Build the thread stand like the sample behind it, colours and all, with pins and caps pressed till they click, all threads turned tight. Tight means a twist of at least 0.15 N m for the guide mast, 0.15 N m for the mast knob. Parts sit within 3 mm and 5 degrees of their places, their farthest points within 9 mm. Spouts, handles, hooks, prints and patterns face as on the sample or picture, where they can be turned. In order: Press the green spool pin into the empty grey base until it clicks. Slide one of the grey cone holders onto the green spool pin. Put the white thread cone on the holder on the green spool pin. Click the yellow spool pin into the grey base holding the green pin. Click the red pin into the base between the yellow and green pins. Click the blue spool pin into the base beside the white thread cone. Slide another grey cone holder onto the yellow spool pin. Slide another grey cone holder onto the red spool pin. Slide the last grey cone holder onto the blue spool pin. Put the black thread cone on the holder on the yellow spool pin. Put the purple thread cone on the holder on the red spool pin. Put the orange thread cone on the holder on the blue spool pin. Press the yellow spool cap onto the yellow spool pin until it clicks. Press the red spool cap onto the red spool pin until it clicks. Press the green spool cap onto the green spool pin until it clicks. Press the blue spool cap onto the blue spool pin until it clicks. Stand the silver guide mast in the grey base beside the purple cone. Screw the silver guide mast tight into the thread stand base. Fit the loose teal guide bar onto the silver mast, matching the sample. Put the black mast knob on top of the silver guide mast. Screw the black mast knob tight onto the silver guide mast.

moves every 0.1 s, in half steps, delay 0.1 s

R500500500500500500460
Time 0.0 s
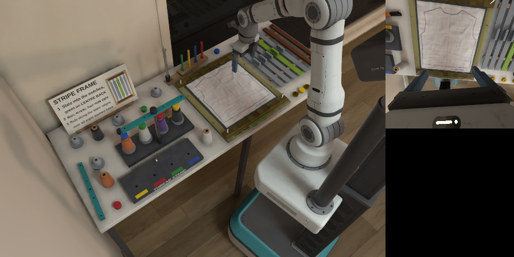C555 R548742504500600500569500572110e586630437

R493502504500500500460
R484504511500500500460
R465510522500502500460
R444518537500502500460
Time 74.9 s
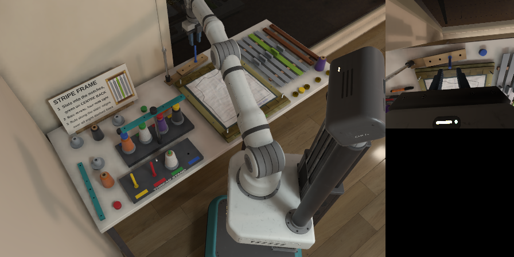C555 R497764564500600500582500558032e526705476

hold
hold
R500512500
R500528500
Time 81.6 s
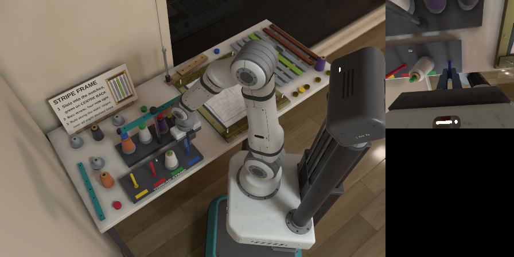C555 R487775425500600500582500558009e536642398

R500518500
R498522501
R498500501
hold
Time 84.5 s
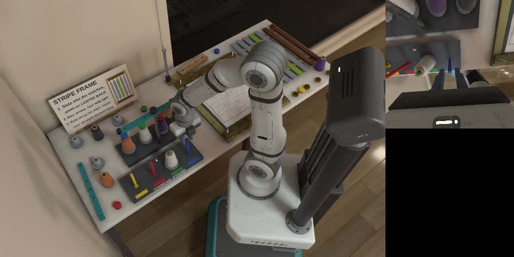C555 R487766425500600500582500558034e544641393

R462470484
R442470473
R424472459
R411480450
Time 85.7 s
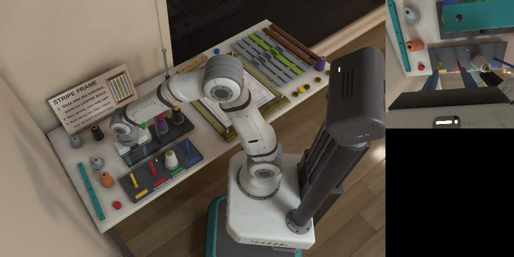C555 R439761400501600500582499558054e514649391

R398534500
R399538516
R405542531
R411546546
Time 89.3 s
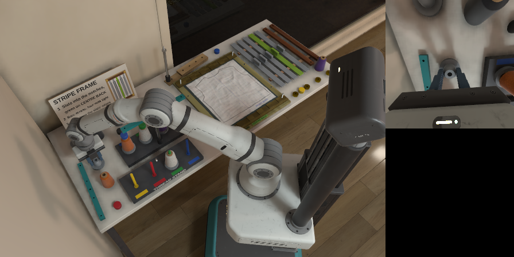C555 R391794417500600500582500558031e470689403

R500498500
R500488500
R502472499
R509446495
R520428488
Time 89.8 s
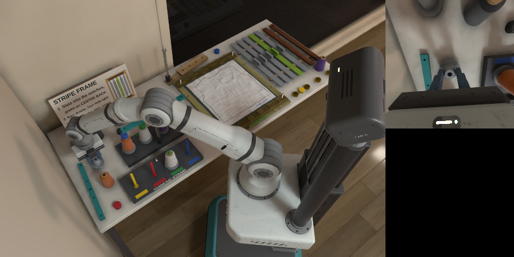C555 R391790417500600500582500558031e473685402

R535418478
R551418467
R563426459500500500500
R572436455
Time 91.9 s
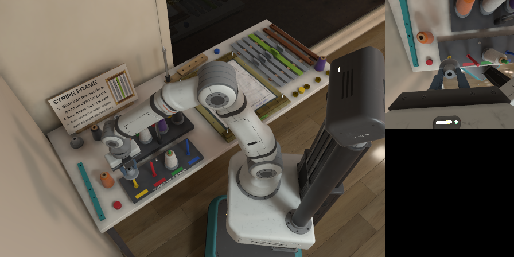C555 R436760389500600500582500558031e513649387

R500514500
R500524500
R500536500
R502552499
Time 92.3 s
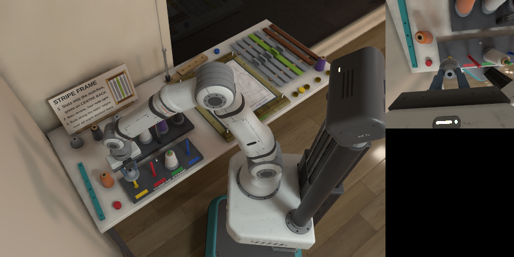C555 R436765389500600500582500558031e510651388

R500562500
R500566500
R500564500
R502552499
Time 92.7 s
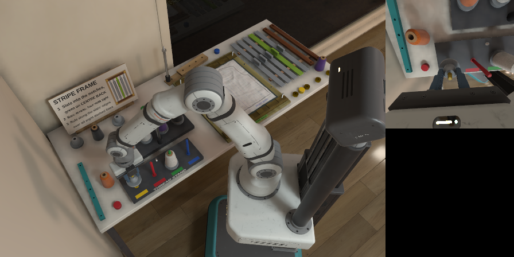C555 R436779389500600500582500558030e501655388

R500538500
R500524500
R500516500
hold
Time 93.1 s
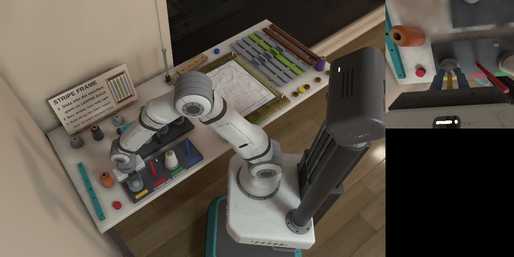C555 R436786389500600500582500558030e497658388

hold
hold
hold
R500500500500500500510
R500500500500500500506
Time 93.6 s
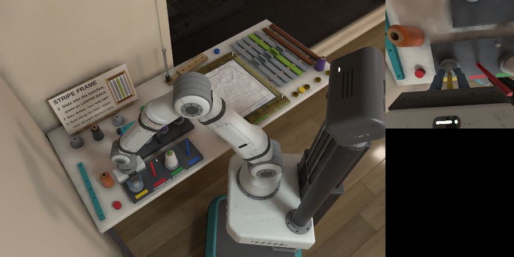C555 R436787389500600500582500558030e497658388

hold
hold
R500498500500500500507
R500486500
R500472500
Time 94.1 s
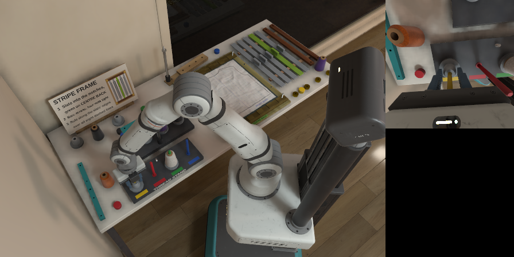C555 R436787389500600500582500558037e498658388

R502448499
R500428500
R500424500
R500432500500500500510
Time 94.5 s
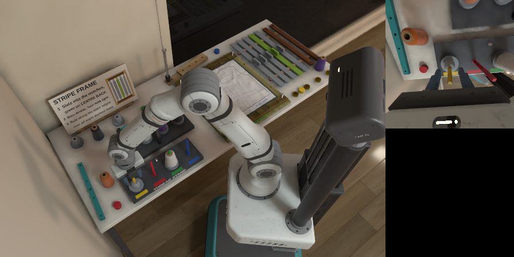C555 R436774389500600500582500558043e506652388

R496450501
R491466507
R474478520
R455482533
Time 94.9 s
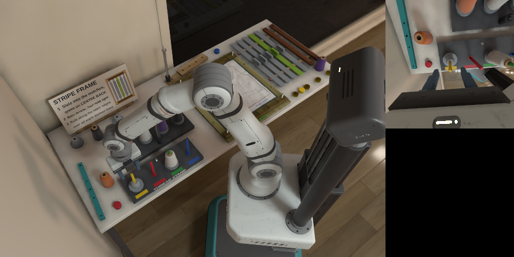C555 R435765389500600500582500558053e510651388

R439482548
R428480562
R426482575
R429488580
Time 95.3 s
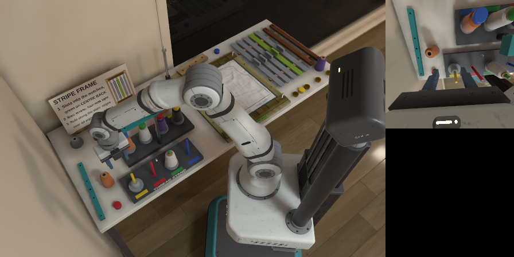C555 R421760401500600500582500558053e500657394

R436496584
R444504590
R454514594
R461522598
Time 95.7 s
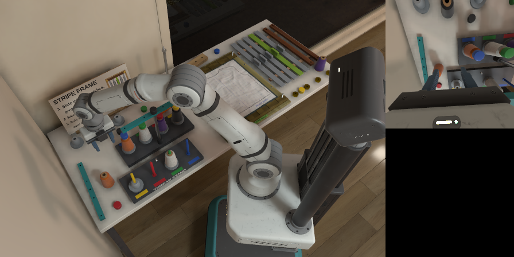C555 R407760421500600500582500558053e490666403

R472528599
R482534599
R490538598
R496542597
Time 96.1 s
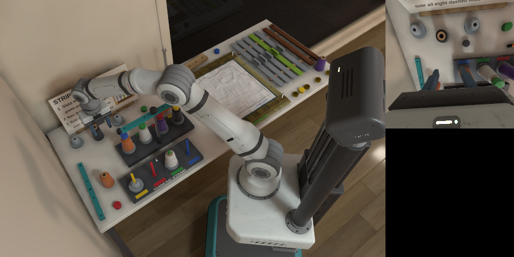C555 R402765440500600500582500558053e484674411

R506546596
R511548592
R516548585
R517548574
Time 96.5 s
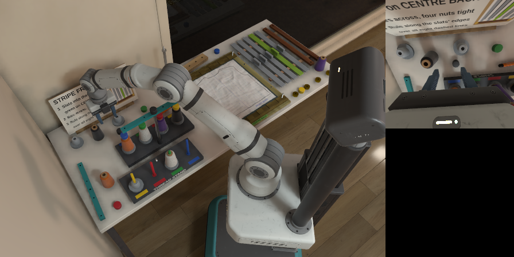C555 R403775461500600500582500558053e481683423

R514542556
R510536535
R504528515
R501520504
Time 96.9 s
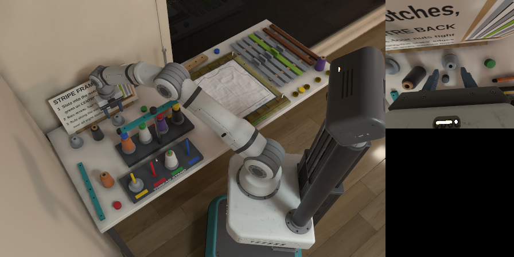C555 R406785473500600500582500558053e480690430

R502510499
hold
R500498500
hold
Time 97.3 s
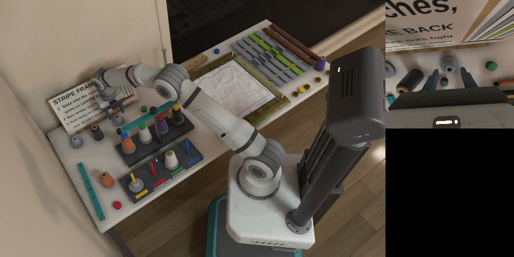C555 R406787474500600500582500558053e479691431

hold
hold
R500506500
R499514498
R499522498
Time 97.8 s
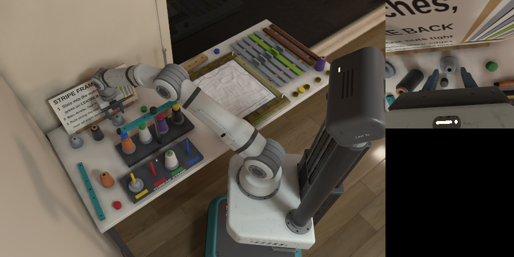C555 R406789474500600500582500558053e479692431

R499524498
R500522500
R500514500
R500506500
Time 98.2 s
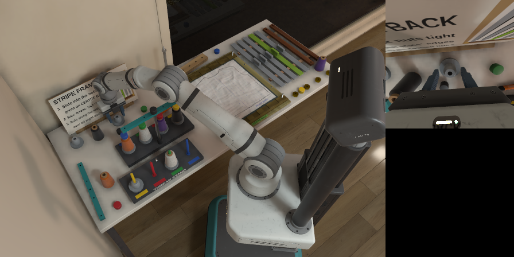C555 R406793474500600500582500558053e478694431

hold
R500500500500500500460
R500498500500500500460
R502498499500500500460
hold
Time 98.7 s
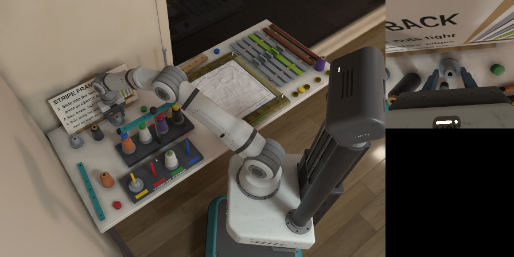C555 R406794474500600500582500558045e478694431

R500500500500500500460
R500500500500500500464
R500500500
hold
R500498500
R500488500
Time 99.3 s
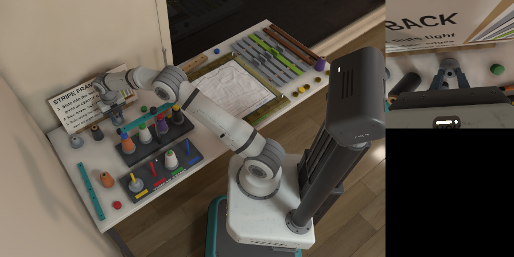C555 R406794474500600500582500558031e478694431

R499474498
R497450488
R493430475
R486422456
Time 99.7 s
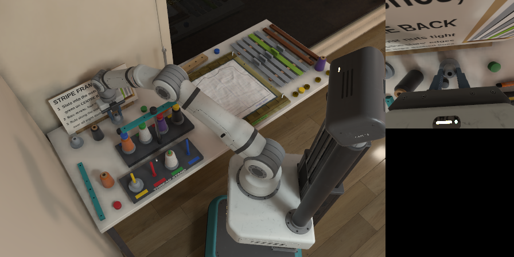C555 R405786472500600500582500558031e480689429

R481424439
R479430427
R481436418
R486444413
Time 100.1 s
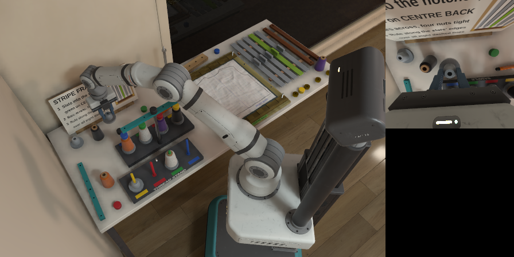C555 R401770458500600500582500558031e481681419

R490448411
R497452409
R505456407
R519462405
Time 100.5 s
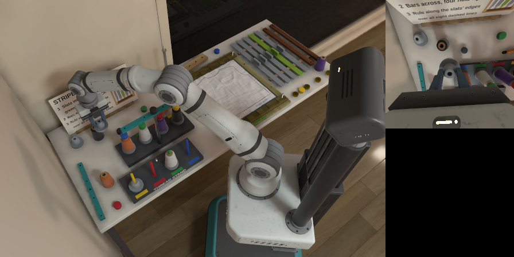C555 R399760441500600500582500558031e484674411

R530466406
R546472412
R560478419
R574484429
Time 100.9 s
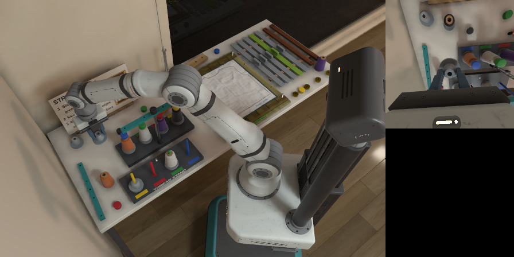C555 R407752418500600500582500558031e495661399

R583490439
R590498452
R595504461
R600510470
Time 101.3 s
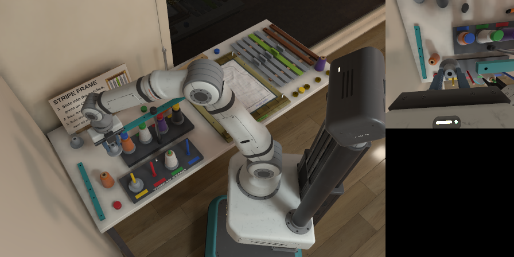C555 R423751407499600500582500558031e507653394

R599516476
R589522483
R576524489
R557522494
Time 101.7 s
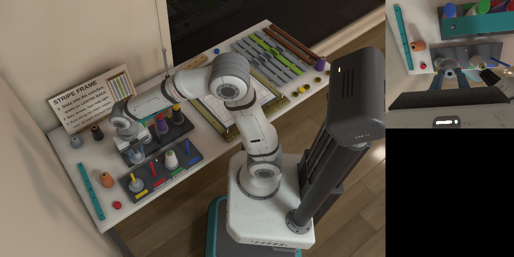C555 R444754401499600500582500558031e522646391

R539516497
R520516498
R506516500
R500510500
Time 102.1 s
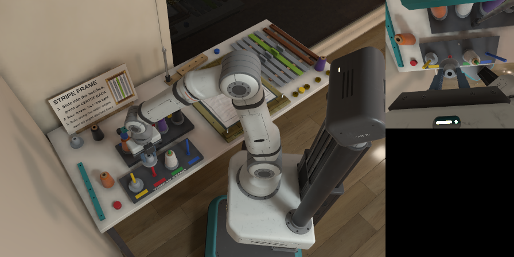C555 R453759400500600500582500558031e527644391

hold
hold
hold
hold
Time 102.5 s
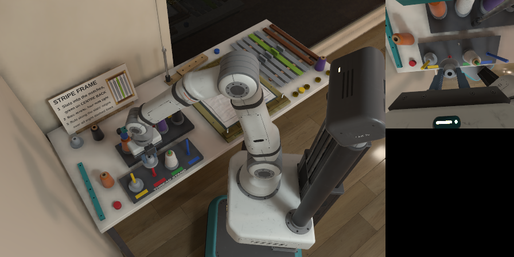C555 R453760400500600500582500558031e526644391

R500504500
R501508502
R501512502
R500514500
R500520500
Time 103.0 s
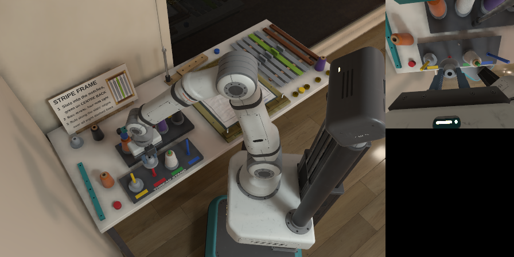C555 R453762401500600500582500558031e524645391

R500530500
R500548500
R500562500
R500568500
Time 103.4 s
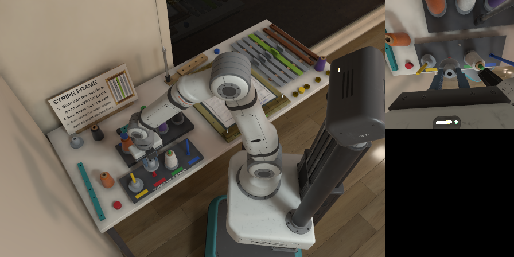C555 R453771401500600500582500558031e517647392

R500566500
R500556500
R500542500
R500526500
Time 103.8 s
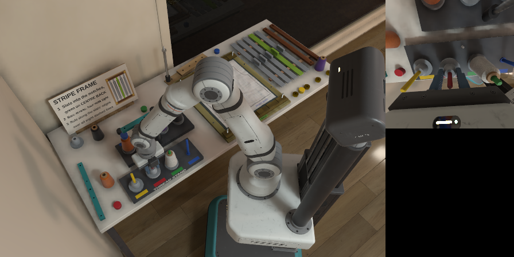C555 R453784401500600500582500558031e508652393

R500516500
R500508500
hold
hold
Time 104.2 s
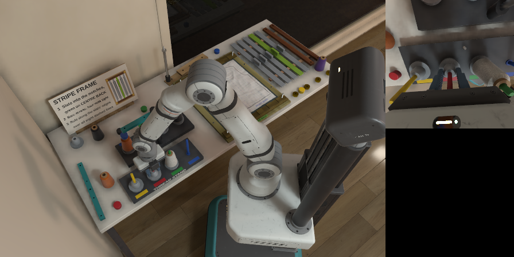C555 R453787401500600500582500558031e506653393

hold
R500500500500500500510
R500500500500500500506
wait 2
R502492499500500500506
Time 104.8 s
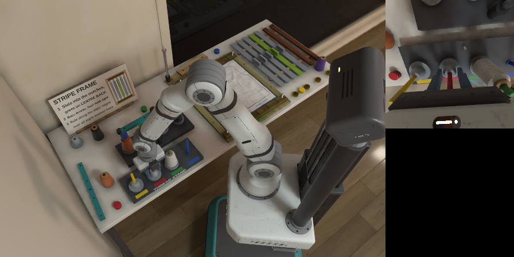C555 R453788401500600500582500558037e506653393

R502478499
R500458500
R500434500
R500422500
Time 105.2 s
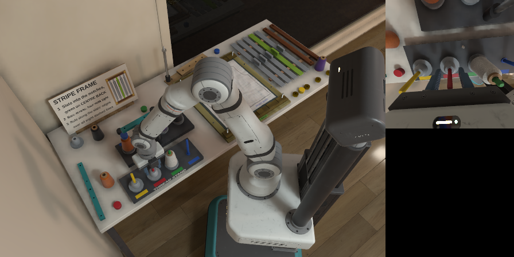C555 R453779401500600500582500558043e513649392

R500424500
R498438501500500500510
R494458500
R479468498500496500500
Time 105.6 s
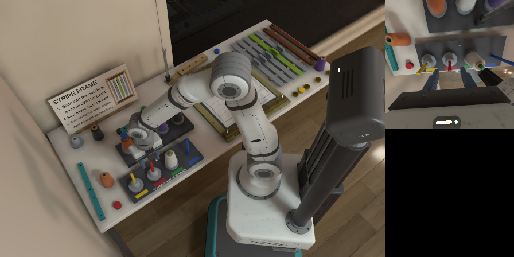C555 R453765401500600500582500558053e522645391

R453470495502492501500
R429472497504488501500
R405474504505484503500
R394480515504482505500
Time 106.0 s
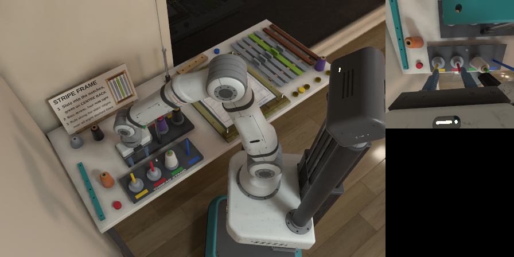C555 R441759400499600502577499564053e519647391

R393488526504480505500
R394498538505480505500
R397508548506480507500
R403516554504478507500
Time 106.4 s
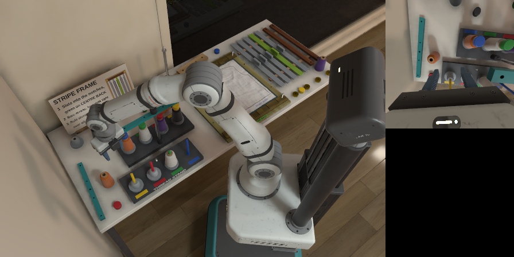C555 R417757406495600505567499574053e504654393

R409520561504478507500
R413526566504480507500
R413532568504480507500
R416538569504480507500
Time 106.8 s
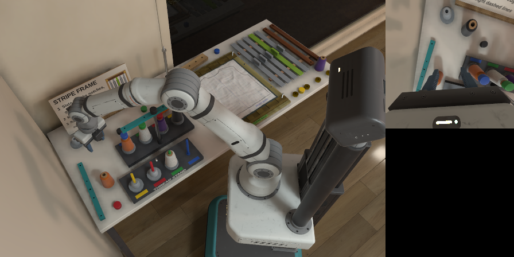C555 R398762420490599507554500584053e489665399

R420542568504482507500
R421544566502482508500
R420548564502480508500
R421552558502482508500
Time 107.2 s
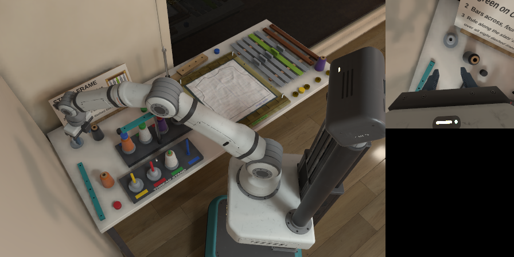C555 R378773436484598507540500592053e473687409

R426552548502484508500
R440548538504488505500
R460540526503492503500
R477532513501494504500
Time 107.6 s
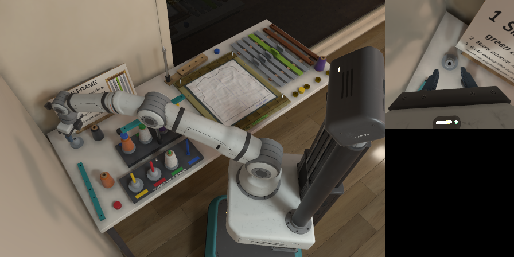C555 R365783444481598507531500595053e464709414

R491524505
R498516501
R500508500
hold
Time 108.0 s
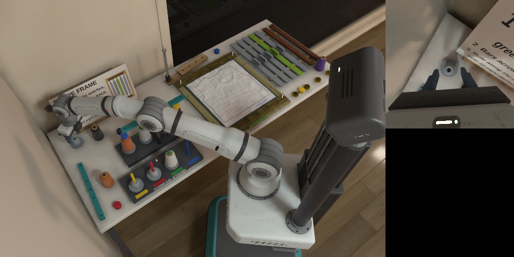C555 R363787445479598506529500596053e463712415

hold
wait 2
R499506498
R499512496
R499522496
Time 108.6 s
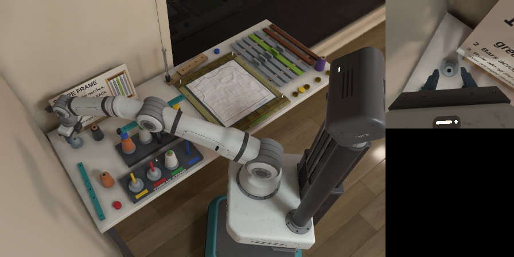C555 R363789445479598506529500596053e463712414

R499528498
R500524500
R500516500
hold
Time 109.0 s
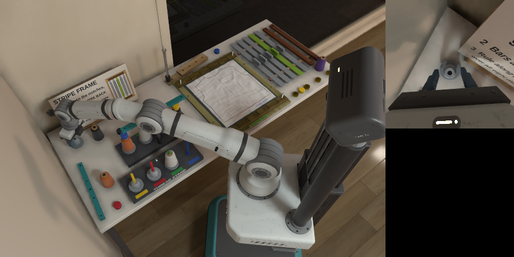C555 R363793444479598506529500596053e462715414

hold
R502498499500500500460
R502500499500500500460
R500500500500500500460
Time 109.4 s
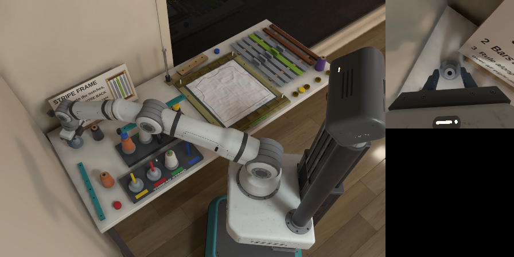C555 R363794444479598507529500596044e462715414

R500500500500500500460
R500498500500500500465
hold
hold
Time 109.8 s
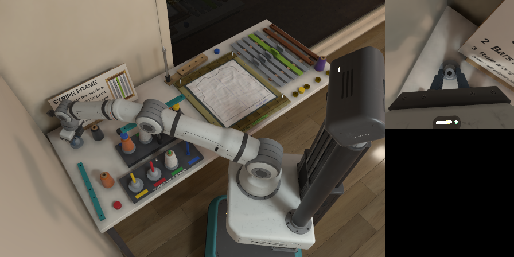C555 R363794444479598506529500596030e462715414

R500492500
R503484497
R512478482500496500500
R523476464500490500500
